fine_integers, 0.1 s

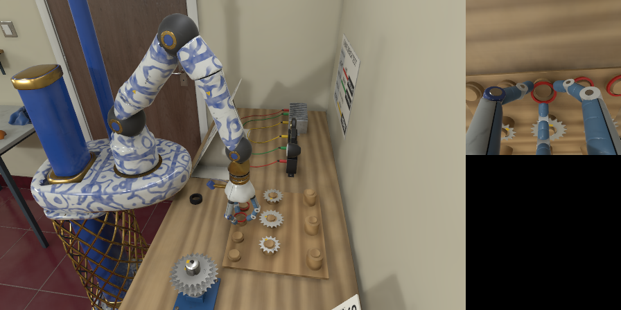R 401 -136 858, 0 0 -100, 67 74 0, 37, tips 0 -26 146, 24 13 146, -22 13 146. Base. Camera 403 -838 1553, -2 84 -55, 100 0 -3
40114,-13611,85777,11302,29308,-38,3695,0,-2628,14601,2364,1333,14576,-2233,1332,14562,0,0,0

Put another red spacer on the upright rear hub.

40071,-13750,87901,11094,29395,-38,2206,0,-1229,14056,662,333,13776,-544,317,13754,9,4,0
